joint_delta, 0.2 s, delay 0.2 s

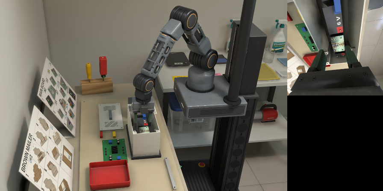R joints -37 30 110 0 40 -53, 406 264 986, 1 0 -100, -100 -1 -1, 54. Torso joints 592. Base. Camera 595 1575 1920, -12 -84 -52, -99 13 2

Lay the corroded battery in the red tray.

R488498506504496509500 B500500500
